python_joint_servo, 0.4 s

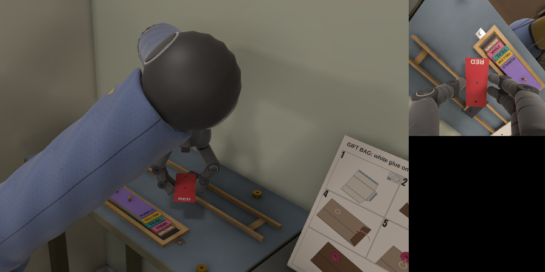R joints 143 30 -119 121 -68 38 30, 602 -113 77, 1 -1 -100, -84 54 -1, 46, tips 0 -35 176, 15 33 178, -15 34 178. Torso joints 386. Base. Camera 90 -1007 775, 46 74 -48, 86 -51 4
arm.servo_j([2.498, 0.525, -2.071, 2.115, -1.187, 0.663, 0.516])
arm.gripper.move(0.046)
arm.move_thumb(0.000, -0.035, 0.176)
arm.move_index(0.015, 0.033, 0.178)
arm.move_middle(-0.015, 0.034, 0.178)
torso.move(0.386)
base.move(0.000, 0.000, 0.000)

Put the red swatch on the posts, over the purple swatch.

arm.servo_j([2.515, 0.511, -2.022, 2.189, -1.148, 0.675, 0.337])
arm.gripper.move(0.044)
arm.move_thumb(0.000, -0.034, 0.177)
arm.move_index(0.015, 0.032, 0.178)
arm.move_middle(-0.015, 0.033, 0.178)
